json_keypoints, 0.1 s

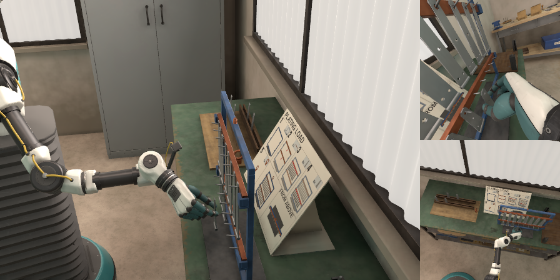R 539 -678 913, 79 -24 -56, -29 -96 1, 10, tips 15 29 124, 15 64 125, 7 44 68, -10 41 60, -21 40 54. Base. Camera 188 -1567 1681, 32 81 -49, 92 -38 -3
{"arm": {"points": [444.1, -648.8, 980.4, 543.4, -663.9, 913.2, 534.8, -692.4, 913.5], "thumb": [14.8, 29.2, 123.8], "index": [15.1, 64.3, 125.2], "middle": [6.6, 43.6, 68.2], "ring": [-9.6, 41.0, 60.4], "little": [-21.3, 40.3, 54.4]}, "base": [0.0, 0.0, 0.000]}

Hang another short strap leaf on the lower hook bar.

{"arm": {"points": [448.5, -649.8, 979.6, 546.5, -670.1, 912.6, 540.7, -689.2, 912.9], "thumb": [15.1, 33.1, 122.9], "index": [15.3, 59.7, 124.3], "middle": [6.6, 43.6, 68.1], "ring": [-9.8, 41.5, 61.2], "little": [-21.0, 40.3, 54.2]}, "base": [-0.1, -0.1, 0.000]}
